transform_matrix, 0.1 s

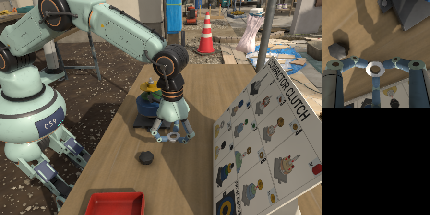R 635 -18 42, 0 0 -100, 75 66 0, 37, tips 0 -29 133, 22 12 132, -22 12 131. Base. Camera 838 -500 480, -38 76 -52, 91 41 -6
matrix: -0.663 0.749 0.003 0.635 0.749 0.663 -0.004 -0.018 -0.005 0.000 -1.000 0.042; gripper: 0.037; thumb: 0.000 -0.029 0.133; index: 0.022 0.012 0.132; middle: -0.022 0.012 0.131
base: 0.000 0.000 0.000

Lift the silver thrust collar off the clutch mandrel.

matrix: -0.631 0.776 0.005 0.635 0.776 0.631 -0.001 -0.018 -0.004 0.003 -1.000 0.011; gripper: 0.022; thumb: 0.000 -0.027 0.132; index: 0.016 0.010 0.129; middle: -0.017 0.010 0.129
